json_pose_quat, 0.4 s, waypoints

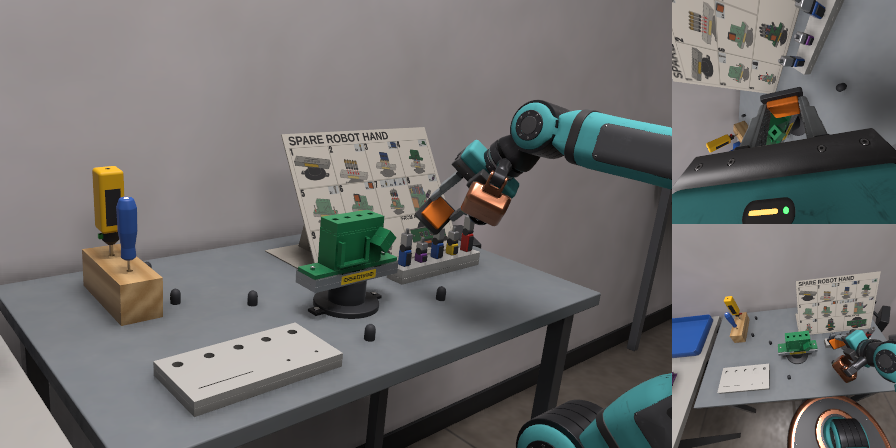R 359 56 187, 67 20 -71, -52 -55 -65, 41. Camera -465 864 474, 79 -54 -29, -55 -83 7
{"arm": {"position": [0.359, 0.056, 0.187], "rotation": [0.255, -0.835, 0.398, -0.282], "gripper": 0.041}}

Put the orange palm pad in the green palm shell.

{"arm": {"position": [0.359, 0.130, 0.215], "rotation": [0.178, -0.886, 0.204, -0.375], "gripper": 0.031}}
